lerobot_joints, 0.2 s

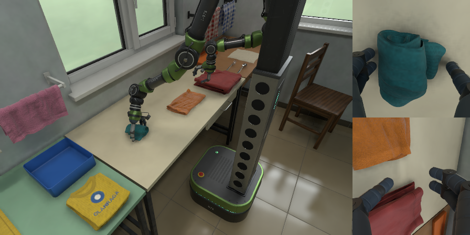R joints -25 -23 102 2 -82 25, 349 -130 286, 59 0 -81, 81 -1 59, 55, tips 0 -37 145, 12 35 146, -12 35 146. L joints 21 13 44 -45 -63 -71, 423 426 173, 0 -1 -100, -29 96 -1, 110, tips 0 65 146, 12 -63 147, -12 -63 147. Torso joints 842. Base. Camera -282 1031 979, 46 -64 -62, -82 -57 -3
{"right_j1.pos": -25.0, "right_j2.pos": -23.4, "right_j3.pos": 102.2, "right_j4.pos": 1.9, "right_j5.pos": -82.4, "right_j6.pos": 25.0, "right_grip.pos": 43, "right_thumb_x.pos": 0.0, "right_thumb_y.pos": -36.6, "right_thumb_z.pos": 145.4, "right_index_x.pos": 11.5, "right_index_y.pos": 35.4, "right_index_z.pos": 146.3, "right_middle_x.pos": -11.5, "right_middle_y.pos": 35.3, "right_middle_z.pos": 146.5, "left_j1.pos": 21.1, "left_j2.pos": 12.9, "left_j3.pos": 44.4, "left_j4.pos": -45.3, "left_j5.pos": -62.7, "left_j6.pos": -70.8, "left_grip.pos": 87, "left_thumb_x.pos": 0.0, "left_thumb_y.pos": 64.5, "left_thumb_z.pos": 145.9, "left_index_x.pos": 11.5, "left_index_y.pos": -62.6, "left_index_z.pos": 147.1, "left_middle_x.pos": -11.5, "left_middle_y.pos": -62.6, "left_middle_z.pos": 147.1, "t1.pos": 842.4, "forward.pos": 0.0, "left.pos": 0.0, "turn_left.pos": 0.0}

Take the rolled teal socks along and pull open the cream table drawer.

{"right_j1.pos": -25.0, "right_j2.pos": -23.5, "right_j3.pos": 102.2, "right_j4.pos": 2.0, "right_j5.pos": -82.4, "right_j6.pos": 25.0, "right_grip.pos": 44, "right_thumb_x.pos": 0.0, "right_thumb_y.pos": -36.3, "right_thumb_z.pos": 145.4, "right_index_x.pos": 11.5, "right_index_y.pos": 35.1, "right_index_z.pos": 146.4, "right_middle_x.pos": -11.5, "right_middle_y.pos": 35.5, "right_middle_z.pos": 146.5, "left_j1.pos": 21.1, "left_j2.pos": 14.6, "left_j3.pos": 39.7, "left_j4.pos": -46.5, "left_j5.pos": -60.6, "left_j6.pos": -68.4, "left_grip.pos": 87, "left_thumb_x.pos": 0.0, "left_thumb_y.pos": 64.5, "left_thumb_z.pos": 145.9, "left_index_x.pos": 11.5, "left_index_y.pos": -62.1, "left_index_z.pos": 147.0, "left_middle_x.pos": -11.5, "left_middle_y.pos": -62.1, "left_middle_z.pos": 147.1, "t1.pos": 842.4, "forward.pos": 0.0, "left.pos": 0.0, "turn_left.pos": 0.0}
